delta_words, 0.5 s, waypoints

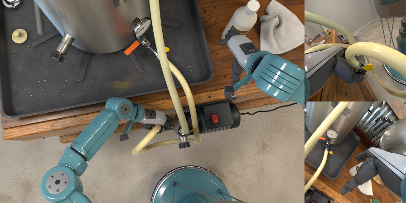R 204 669 230, 0 100 0, -18 0 98, 96, tips 15 -12 123, 21 106 124, 4 106 125. L 20 995 83, 12 97 -23, -99 9 -13, 43, tips 15 -18 124, 24 -76 125, 6 -76 125. Camera 1783, 0 98 18, 100 0 0

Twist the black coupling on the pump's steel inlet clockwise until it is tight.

R right 0 L right 22 up 54 away 41 tipaway 4 ccw 32 tipleft 5 close 1t500500500i500500500m500499500
